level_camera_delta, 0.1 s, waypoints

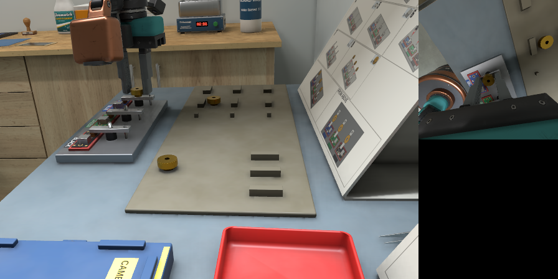R -142 180 700, 0 100 0, 96 0 -27, 30. Camera 230, -2 38 92, 100 5 0

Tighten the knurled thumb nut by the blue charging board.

R501500500500455500500
